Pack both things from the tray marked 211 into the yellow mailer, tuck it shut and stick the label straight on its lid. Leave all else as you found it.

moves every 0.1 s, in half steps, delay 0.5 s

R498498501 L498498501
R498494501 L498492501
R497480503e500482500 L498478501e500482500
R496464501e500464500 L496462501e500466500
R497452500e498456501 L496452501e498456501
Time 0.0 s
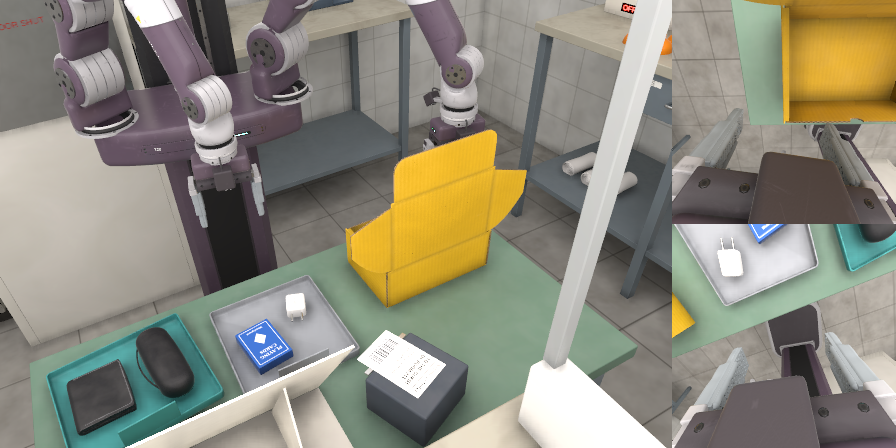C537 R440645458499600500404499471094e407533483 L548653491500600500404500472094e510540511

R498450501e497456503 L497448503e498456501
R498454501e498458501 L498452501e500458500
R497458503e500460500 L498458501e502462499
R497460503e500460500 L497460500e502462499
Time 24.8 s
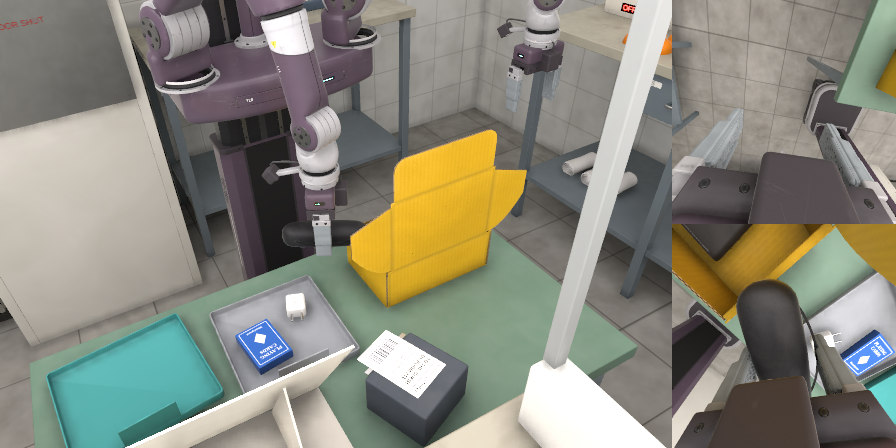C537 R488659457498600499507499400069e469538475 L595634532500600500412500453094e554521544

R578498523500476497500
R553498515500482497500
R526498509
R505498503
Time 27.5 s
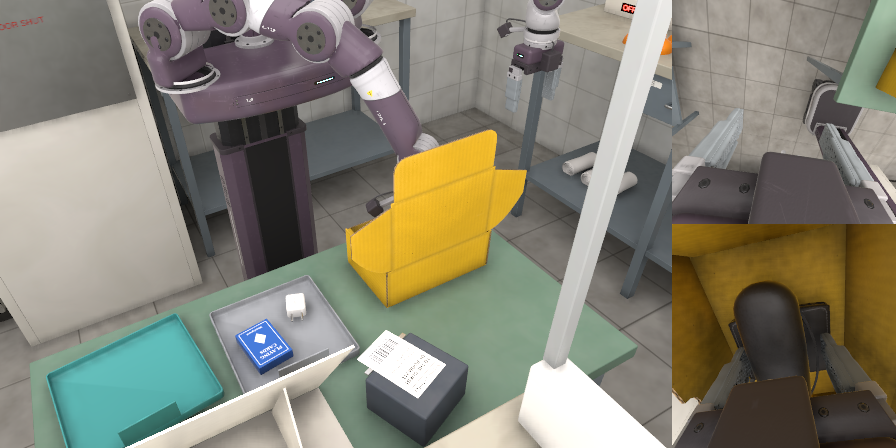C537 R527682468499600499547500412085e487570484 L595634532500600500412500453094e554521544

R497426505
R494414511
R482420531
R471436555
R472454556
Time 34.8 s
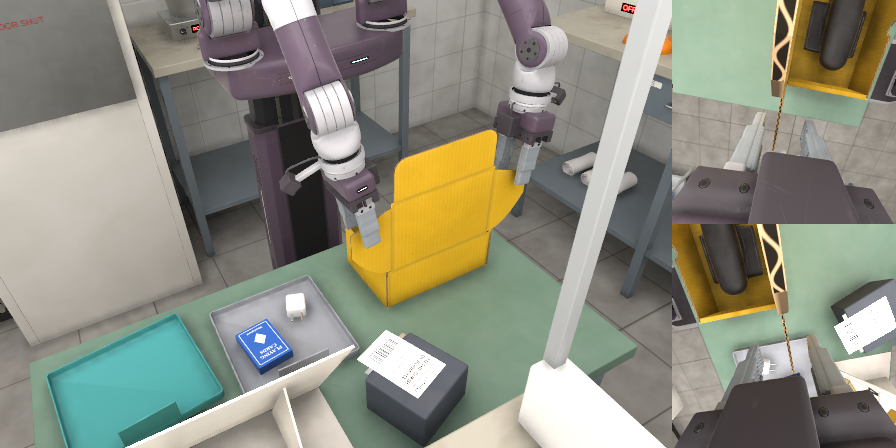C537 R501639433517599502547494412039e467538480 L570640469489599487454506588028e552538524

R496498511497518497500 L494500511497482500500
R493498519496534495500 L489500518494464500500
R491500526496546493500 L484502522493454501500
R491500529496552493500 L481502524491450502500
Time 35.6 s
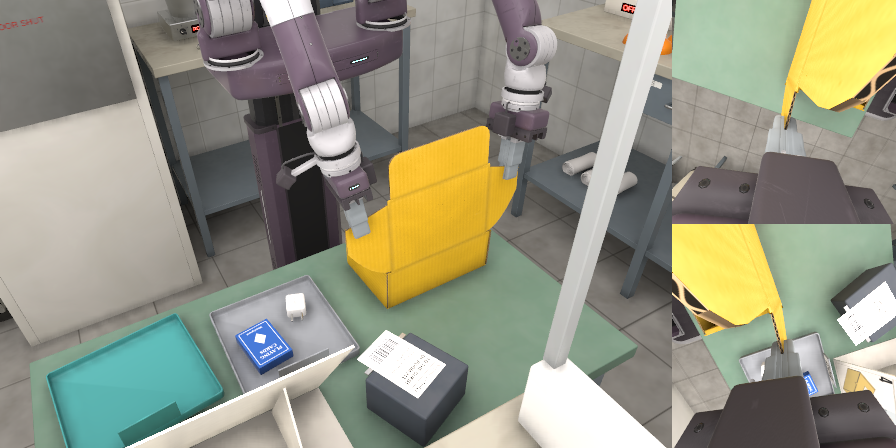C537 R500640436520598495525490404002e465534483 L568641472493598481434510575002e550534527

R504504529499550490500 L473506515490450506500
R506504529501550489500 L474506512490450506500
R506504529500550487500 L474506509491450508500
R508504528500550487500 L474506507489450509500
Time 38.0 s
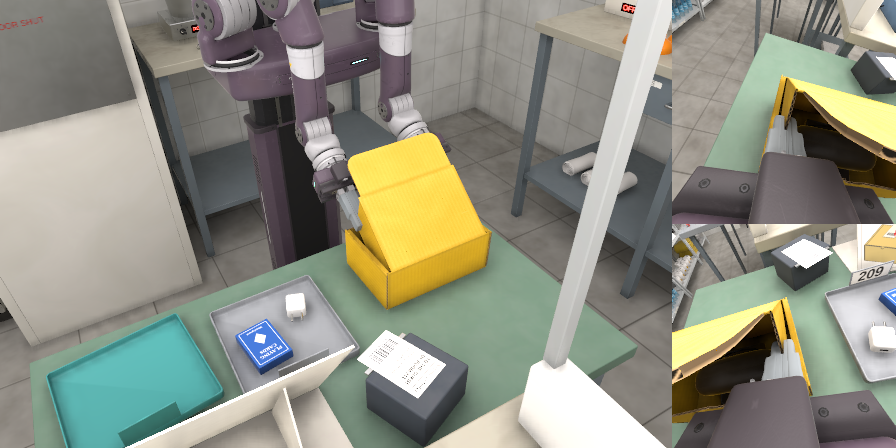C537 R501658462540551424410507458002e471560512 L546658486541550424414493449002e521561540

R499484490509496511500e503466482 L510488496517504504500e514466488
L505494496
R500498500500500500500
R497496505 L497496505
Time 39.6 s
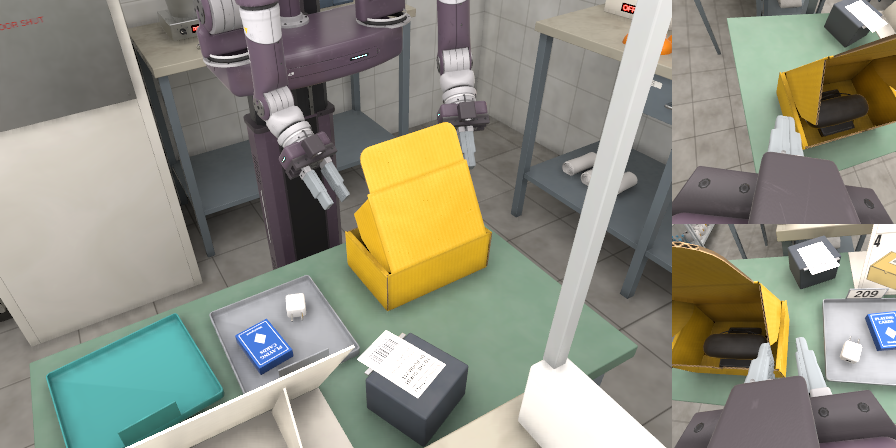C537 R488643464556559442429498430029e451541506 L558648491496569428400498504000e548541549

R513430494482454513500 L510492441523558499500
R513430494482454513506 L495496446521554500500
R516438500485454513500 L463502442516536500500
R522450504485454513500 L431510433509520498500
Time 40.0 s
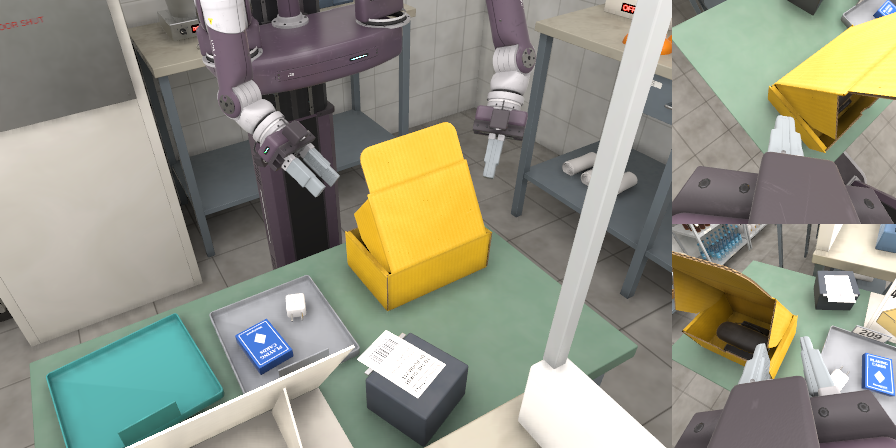C537 R488630463570556456457485411039e443531506 L563647478467581451412492547000e560541535

R532464512479456513500 L409514431504514499500
R541476520475460514500 L398516435503512500500
R550490528475462514500 L399516439501510502500
R556498531476464512500 L408514445501508502500
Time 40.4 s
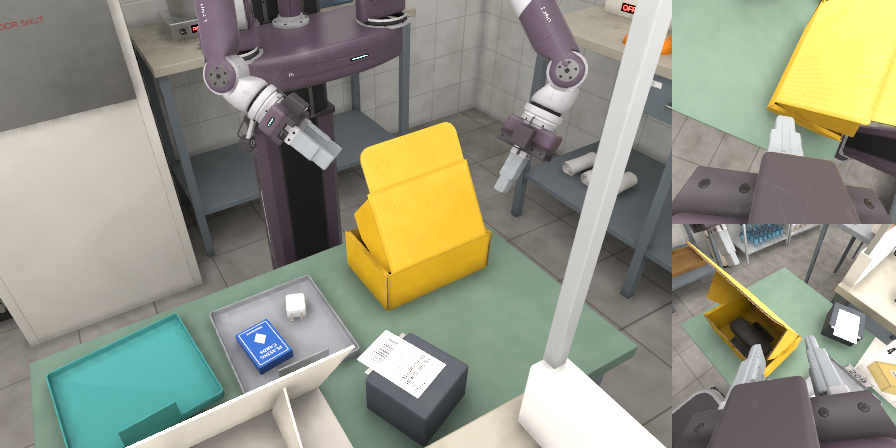C537 R492616462576559474491470405050e441521508 L562646465453586481436482575000e560553522

R545500527482470510500 L431510460500506503500
R530500519487480506500 L455506475500504503500
R515500511493490504500 L477502488498502501500
hold
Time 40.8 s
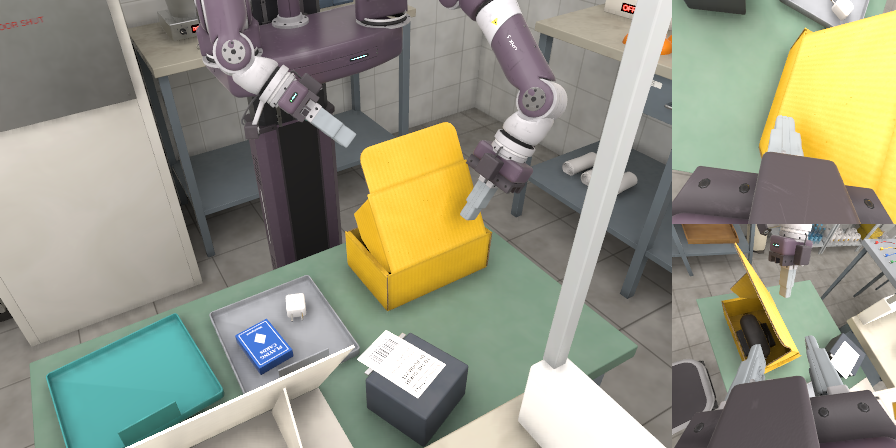C537 R500611466576564488524455414050e445517510 L542650450452587490444479580000e548565513

hold
R500498503
hold
hold
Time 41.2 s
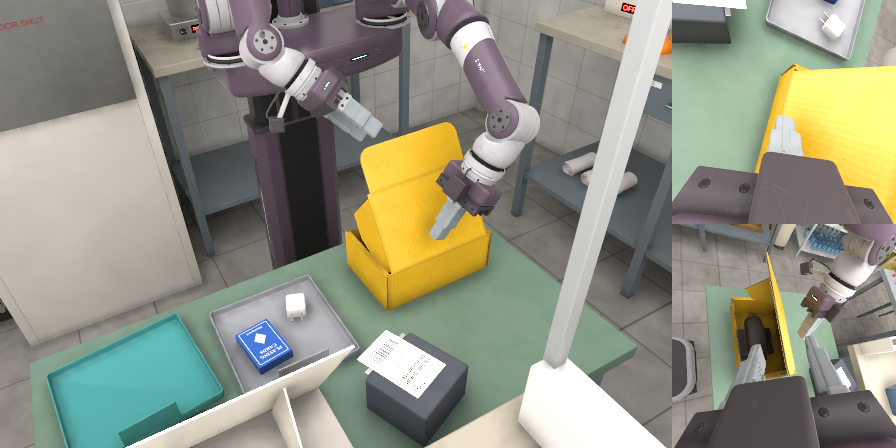C537 R507612470573568493540449424050e448517512 L531652444452587493447477582000e542575509

R501498504
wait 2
R501500502
hold
R500498503
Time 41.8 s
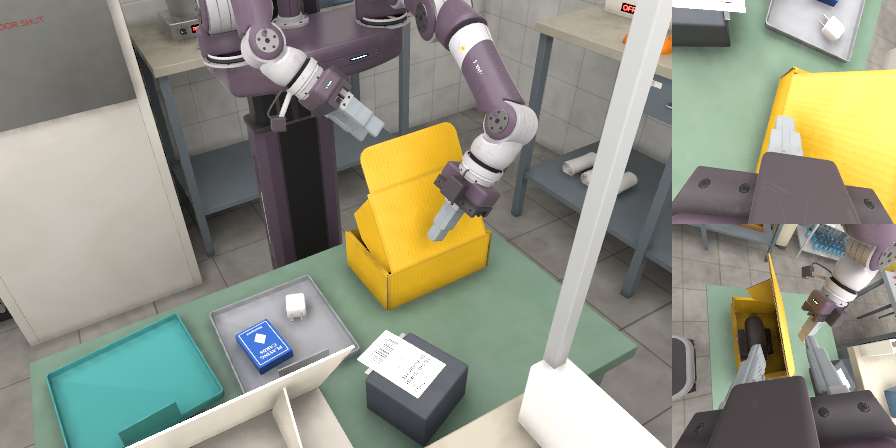C537 R508612470573568493540449424050e448517512 L531652444451587492447478582000e542574509

R505504503500498500500 L498502504
R518518503 L497510505497500500500
R531530502499498498500 L497518505496498498500
R540536500 L497522508495498497500
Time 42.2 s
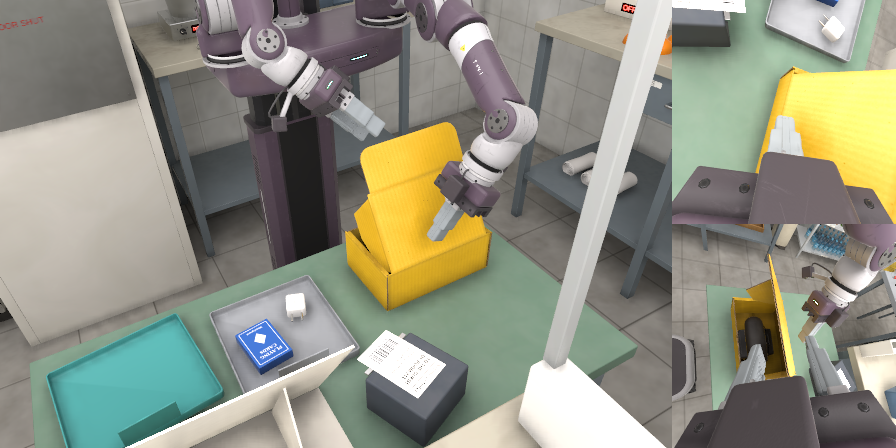C537 R508612470573568493540449424050e448517512 L531652444451587492447478582000e542574509

R538536499 L497522508495498497500
R531528499 L497516508
R521518503500500500460 L497510508497500497500
R510506502500500500460
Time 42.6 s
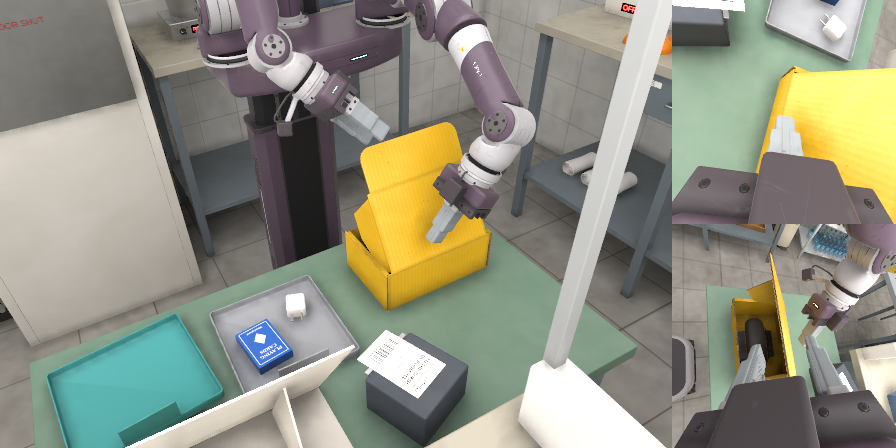C537 R511615470574568494541449424050e450518510 L531654444452587491447479582000e542574509

R501498502498500501460
R498498501498500501479
R500498503
hold
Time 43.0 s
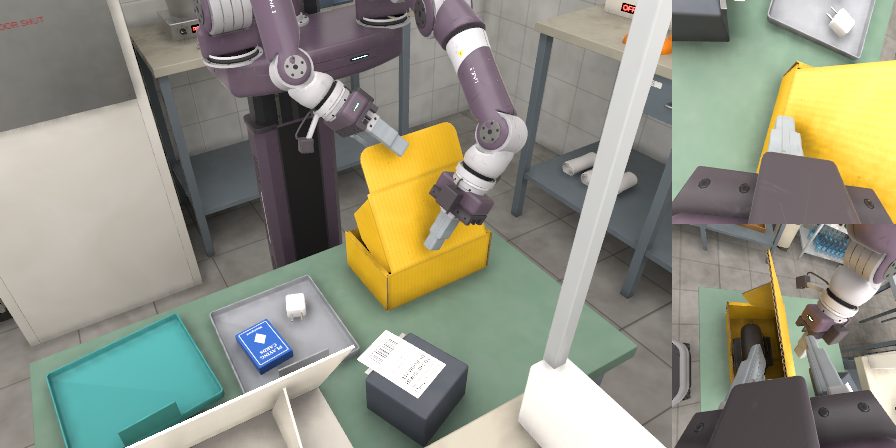C537 R519623470574567495541449425050e456526506 L530659445454588487445483582000e541572510

R498500507492500494500
R495504512478500487500 L497500505
R493512519462500477500 L497502508
R491520523447498469500e495554512
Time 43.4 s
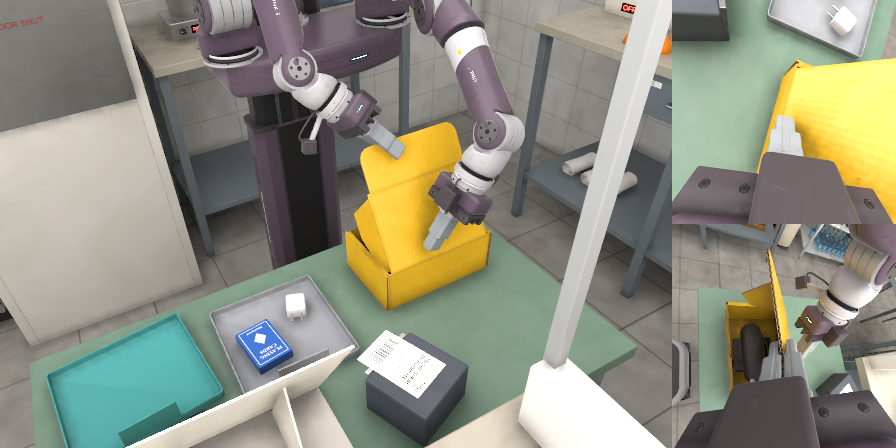C537 R519623470573568494542449425006e457526506 L530659445454588487445483582000e541572510

R490526519436500466500 L497498505
R491532511429502461500e529598457 L498500504
R494534508428502462500
R498536501430502462500 L500504503501500502500
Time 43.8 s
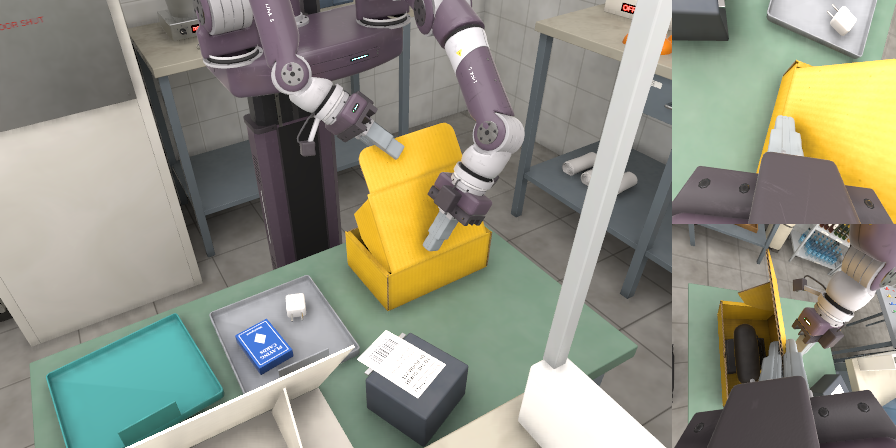C537 R519624471578561487538437432006e455528508 L530660446454588488445483582000e541571510

R498538501433502463500
R500540500435502464500
R500536497437502467500
R502532496447502472500
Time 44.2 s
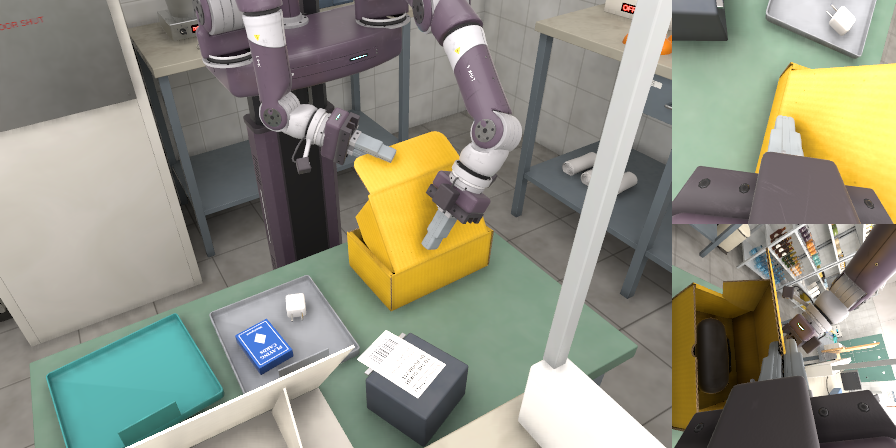C537 R517630475591520464513403478007e458551504 L530659446454588487445484582000e541571510

R502522496460502479500
R500512500481502490500
hold
hold
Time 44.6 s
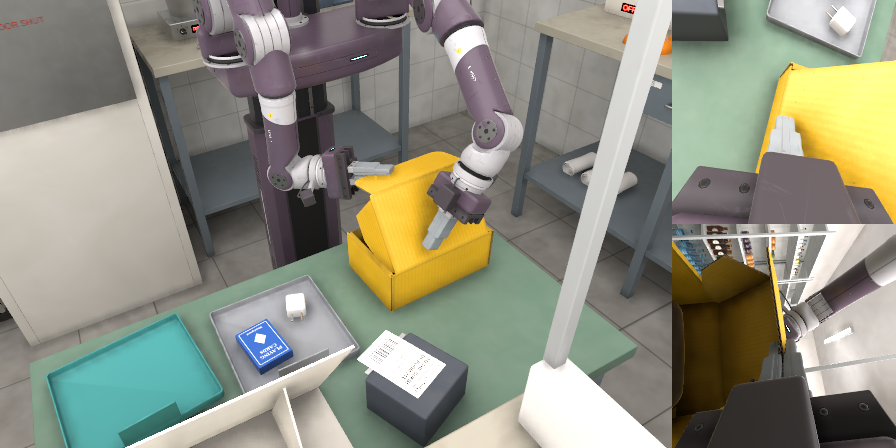C537 R517638474590474466483406528006e460585501 L530659446454588487445483582000e541571510

hold
R503494492
R507490486501502502512
R505498490512500508500
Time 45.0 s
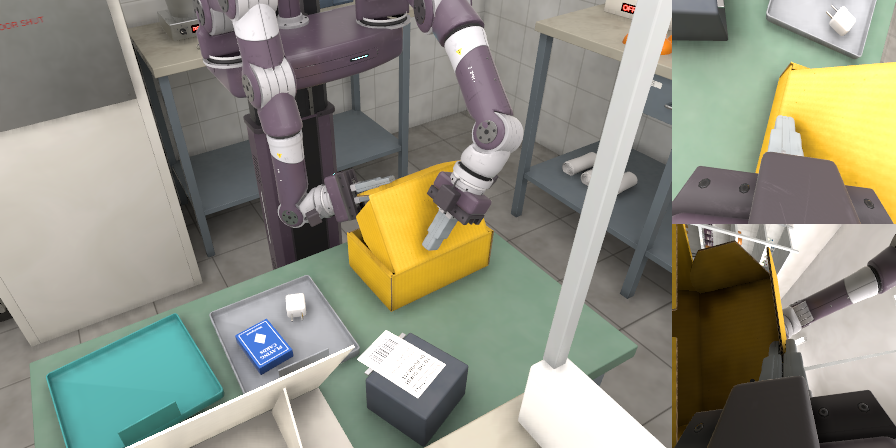C537 R517641474587459472474415545006e460598501 L530659446454588487445483582000e541571510

R502508496523500514522
R502518499531500518500
R503524500538500520512
R503526500545500525500
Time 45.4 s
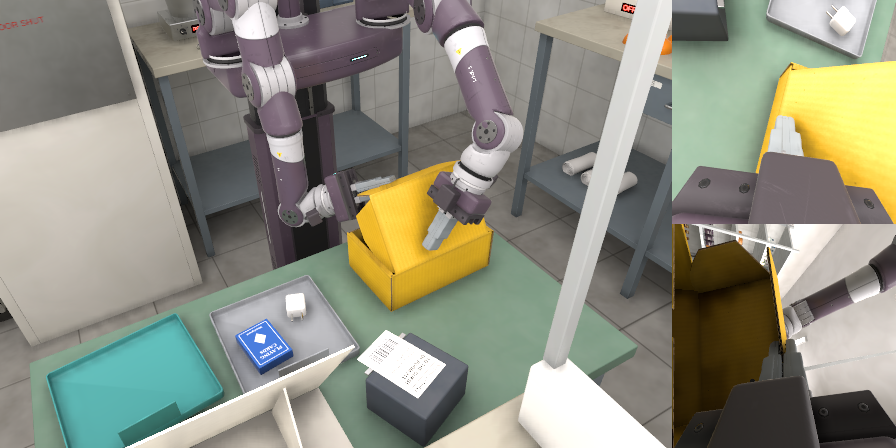C537 R518640473587459471474414544008e460597500 L530659446454588487445484582000e541571510

R502526499549498529511 L498502507
R501524502553498531500 L498496507499498498500
R500522503556500531500 L498490510497498497500
R498518507560500533500 L493484514496498498500
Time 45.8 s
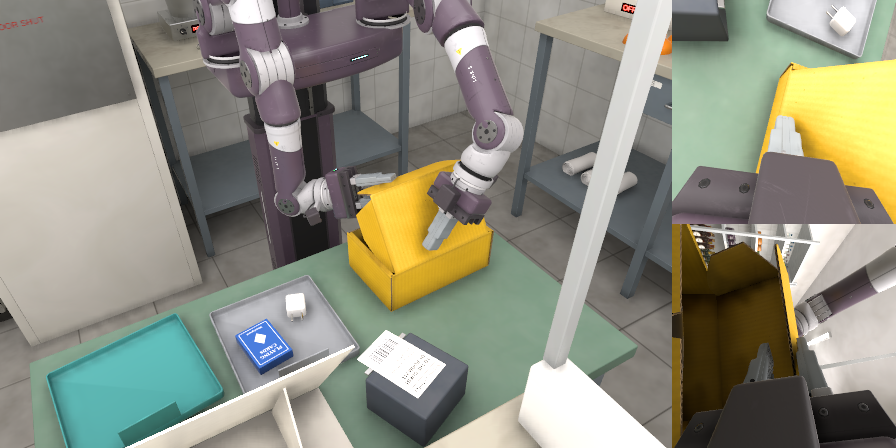C537 R518644472591478464486404523043e460589500 L530659446454588487445484582000e541571510

R495516512560500533500 L490482516495500497500
R492514518554500532500 L488478523493500495500
R491514521549498529503e523434462 L484474530490500495500e495472507
R492516518537498521500 L482476534489500494500
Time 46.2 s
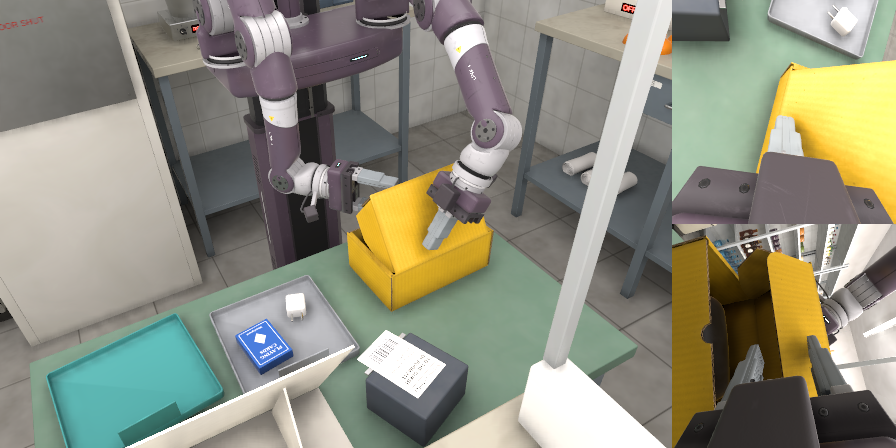C537 R518649472592513463508402485054e460573499 L530659446455588485444486582000e541568510

R493520517526500515500 L483482533489500491500
R496512511 L490490525
L495496512
R500500500501500502500 L497500505501500502500
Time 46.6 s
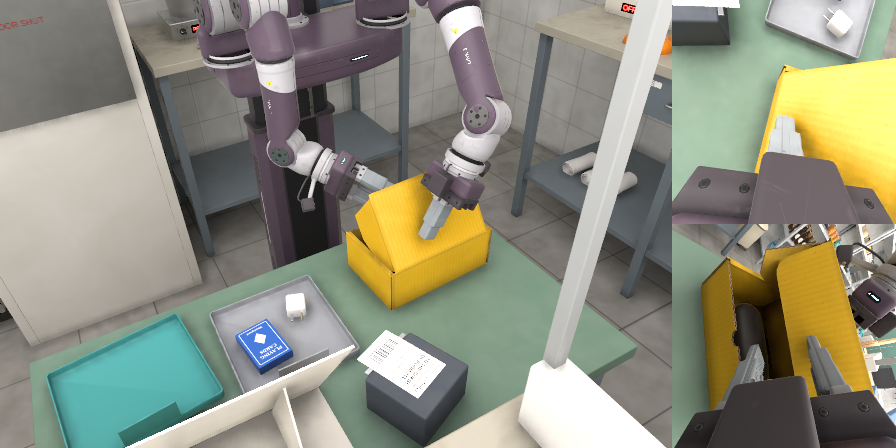C537 R516652476585547476530420447057e463557495 L527654450458588479443493582000e539557514

R502500499
hold
hold
R498508504 L496498511503496503500
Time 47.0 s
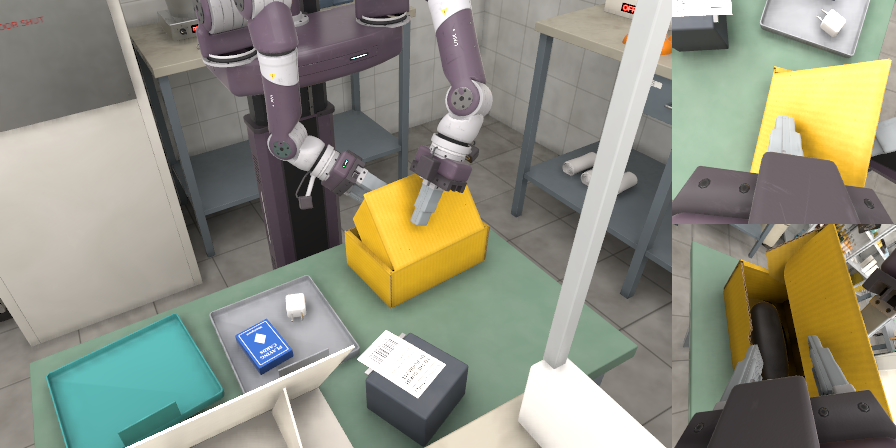C537 R515655478581555481534429439057e464555494 L525652455462589474443500582000e536551517

R496516511 L494500518505492503500
R492526515 L490504522500494500500
R490536519 L488510523495498497500
R492544518 L488514523
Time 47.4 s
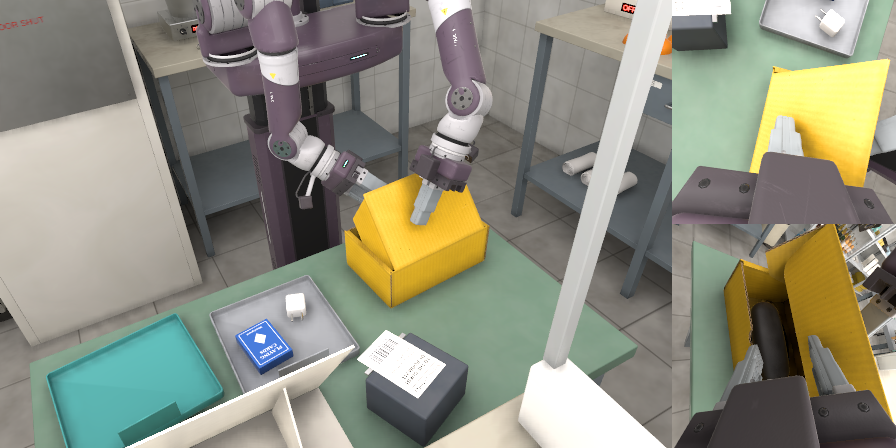C537 R515655478581556482535429438057e464555494 L525652455461588474443499582000e536551517

R493546514 L489516520
R494542511 L492516515
R492534512 L495516512
R494518508 L497508508
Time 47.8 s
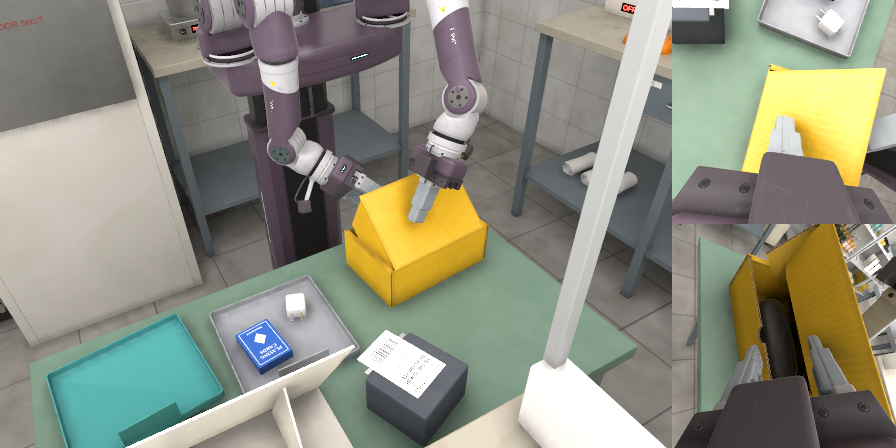C537 R513661481581555482535429439057e464560493 L523653458463588471440500580000e535549519

hold
hold
R481484506 L500498506
R458472507 L501498507500496500500
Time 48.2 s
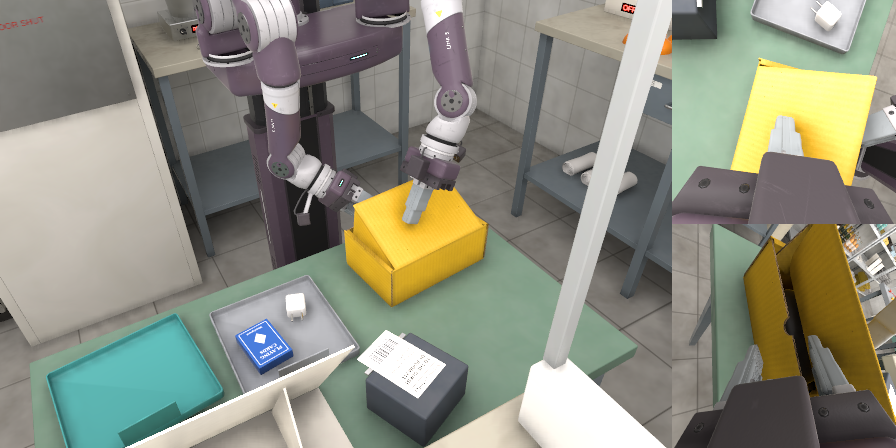C537 R512670483581555482535429439057e464568493 L522656461463588471440501580000e535550519

R442468497496500501500 L499500508
R430468481493502501500 L498504507
R421472460489504502500 L497508505
R412476444484506503500 L497512505
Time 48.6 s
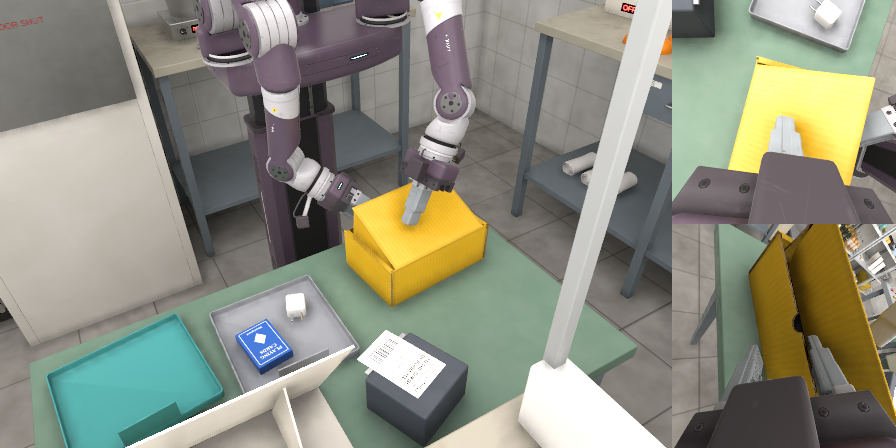C537 R510670484581556482535429438057e463569492 L522657461463588471440500580000e534550520

R414476431481508503500 L497514508
R422476422480508504495 L497516508
R447476408480508504500 L497518508
R473478396480510504496 L497518508
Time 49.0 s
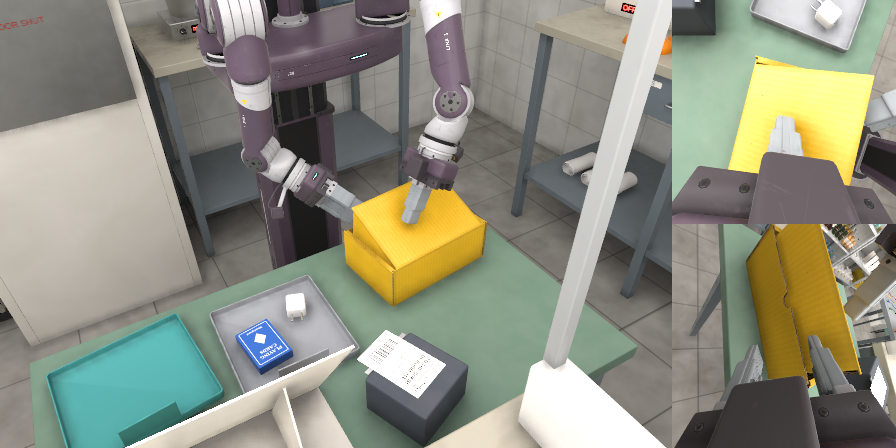C537 R495664480580555477534426442057e448563488 L521657462463588470438501579000e534550520

R502484392480510504500 L498516507
R523488393481508503496 L498516507
R533488395481508503500 L497514505
R534486396483508504495 L498514504
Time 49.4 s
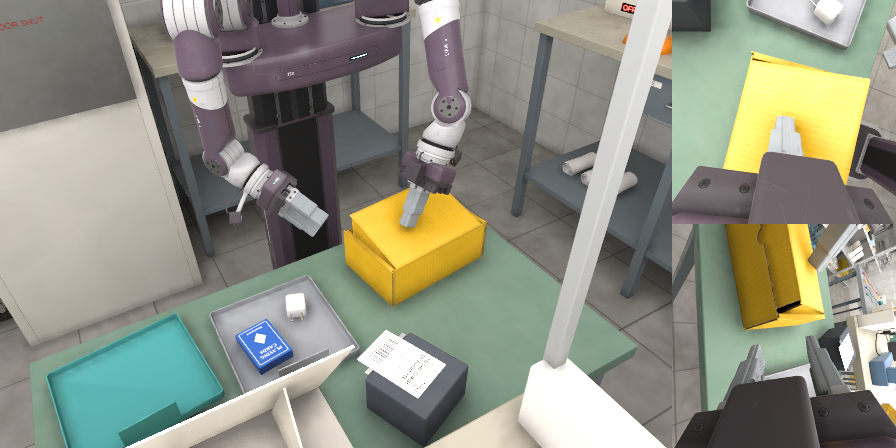C537 R479659462578553465533419451052e433560486 L521660463463588470438501579000e534552520

R534486396483508504500 L498510504
R536490398483508502497 L498506504
R538502406486508502500
R537516420487506503500
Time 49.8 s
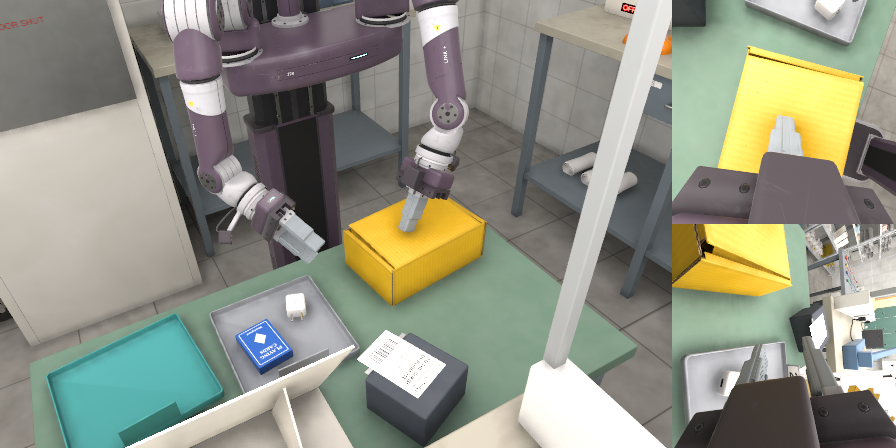C537 R483656438574548453532414461044e438562482 L520663464463588470438501579000e534555520

R532530446491504502500
R523536472
R513522491
R504506502
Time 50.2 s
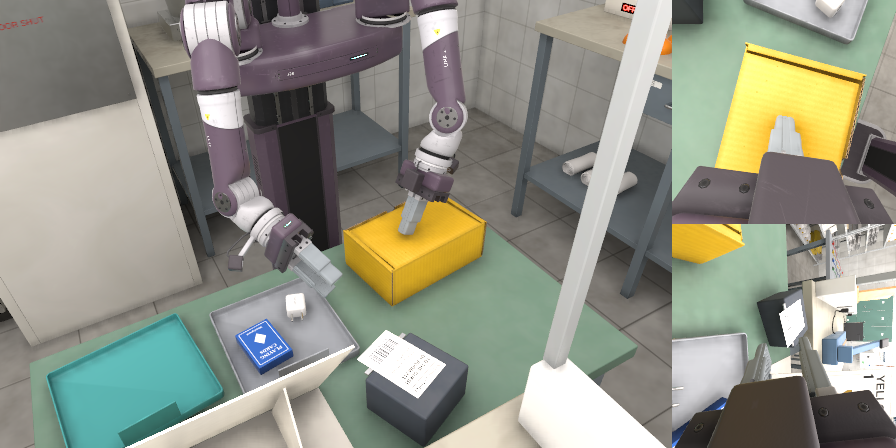C537 R491656415571544445532410470036e445569477 L520665464463588470438501579000e534555519

hold
R500498503
R502500499 L500498503
R512508487 L501480504
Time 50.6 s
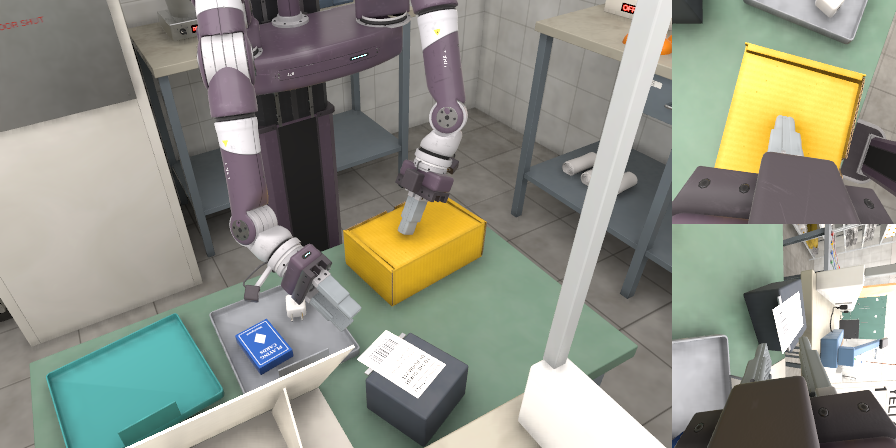C537 R497662406570542442532409473036e448579475 L520665464463588470438501579000e534555519

R524516476500498500500 L507460505
R527516476 L530456511
R526514481 L558464518
R526512481 L576472524
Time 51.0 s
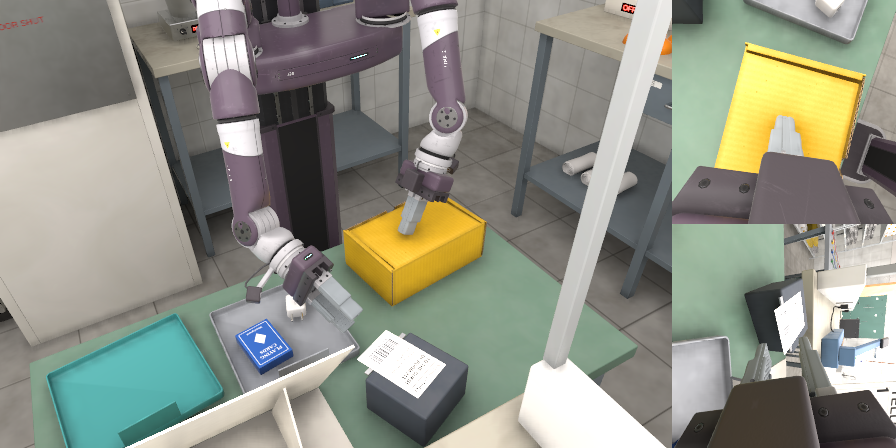C537 R497663406569542442532409473036e448580475 L520665464463588470438501579000e534555519

R524510485500500500464 L583478526502498499500
R515504493 L569484522
L548488516
R500500500 L526492509
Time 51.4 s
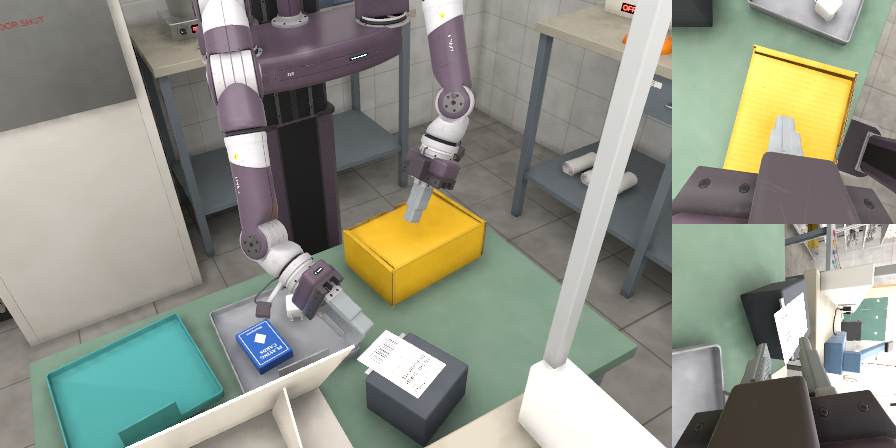C537 R502667401570542443532409473036e451587474 L527657466463588470438501579000e538548522

L510498502
hold
hold
hold
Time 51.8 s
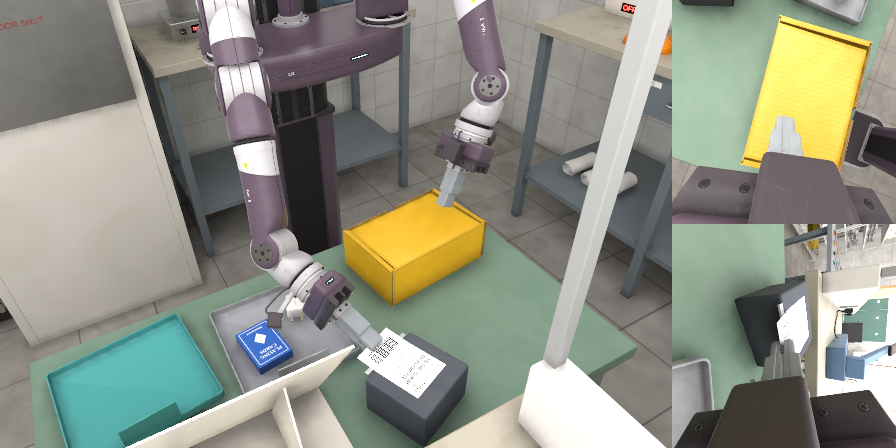C537 R505668398571542443532409473002e452590473 L540653470464588470438500578000e545546525

hold
hold
L499500498
hold
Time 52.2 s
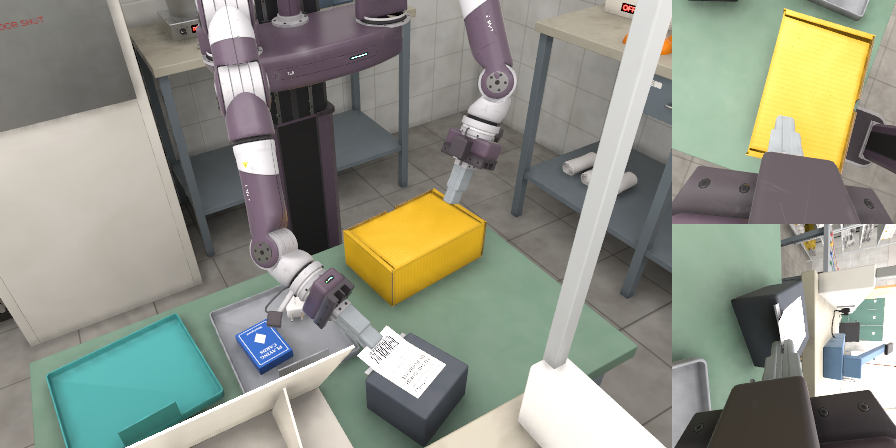C537 R505667398571540442531409474002e452591473 L542653471464588471438500578000e547545525

hold
hold
R498490501
R498472501
R492462507
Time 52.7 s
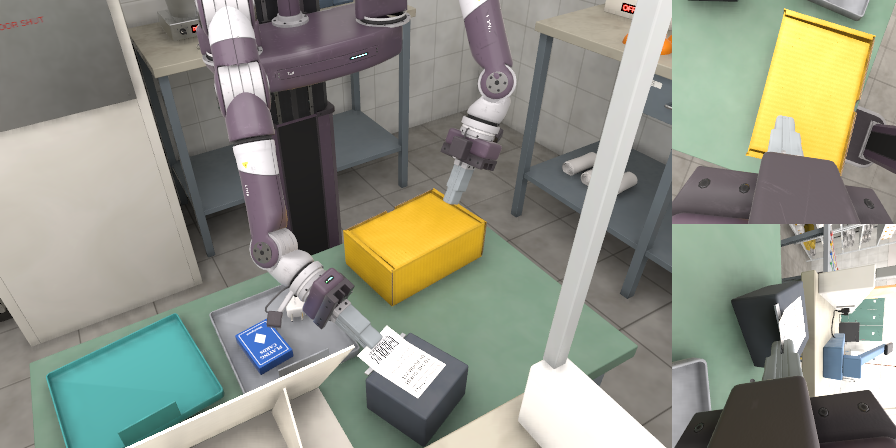C537 R505667398571540442531409474002e452591473 L542653471464588471438500578000e547546525

R486448512
R479442521
R474440525
R472434529
R472430538500500500500
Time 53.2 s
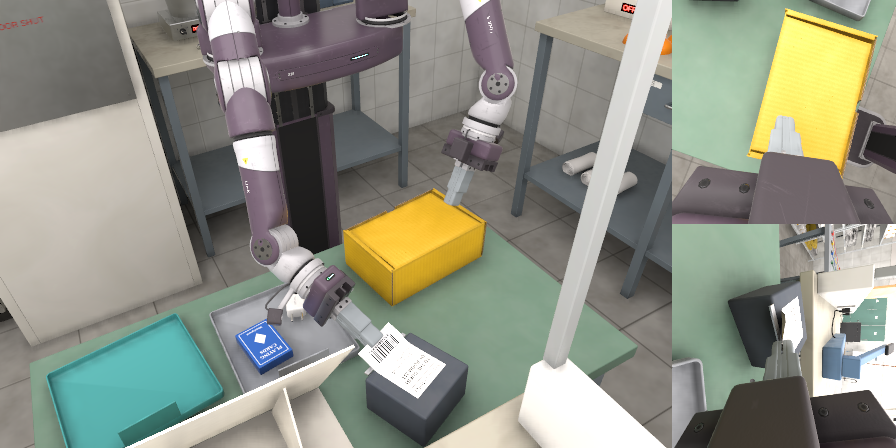C537 R506664398570542443532409473000e452584473 L543653470464588471438500578000e547545525

R479446561501506502500 L501498502
R485466584501512502500
R492480597501514502500
R495488602501514502500
